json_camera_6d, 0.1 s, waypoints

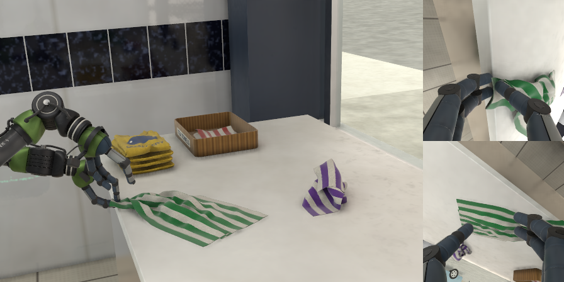R -227 96 1323, 46 79 39, -77 14 63, 59, tips 0 -39 145, 12 38 147, -12 38 146. L -291 175 1590, 62 72 31, 77 -63 -9, 1, tips 0 10 146, 12 -10 146, -12 -6 147. Base. Camera 644, -5 -95 -30
{"right": {"position": [-0.227, 0.096, 1.323], "rotation": [-0.444, 0.594, -0.671, -0.766, 0.137, 0.628], "gripper": 0.059, "thumb": [0.000, -0.039, 0.145], "index": [0.012, 0.038, 0.147], "middle": [-0.012, 0.038, 0.146]}, "left": {"position": [-0.291, 0.175, 1.590], "rotation": [-0.130, -0.294, 0.947, 0.772, -0.629, -0.090], "gripper": 0.001, "thumb": [0.000, 0.010, 0.146], "index": [0.012, -0.010, 0.146], "middle": [-0.012, -0.006, 0.147]}, "base": [0.000, 0.000, 0.000]}

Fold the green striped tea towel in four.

{"right": {"position": [-0.227, 0.096, 1.323], "rotation": [-0.445, 0.594, -0.671, -0.766, 0.136, 0.628], "gripper": 0.060, "thumb": [0.000, -0.039, 0.145], "index": [0.012, 0.038, 0.147], "middle": [-0.012, 0.038, 0.146]}, "left": {"position": [-0.290, 0.173, 1.589], "rotation": [-0.137, -0.292, 0.947, 0.772, -0.630, -0.083], "gripper": 0.000, "thumb": [0.000, 0.007, 0.146], "index": [0.012, -0.006, 0.146], "middle": [-0.012, -0.002, 0.147]}, "base": [0.000, 0.001, 0.000]}
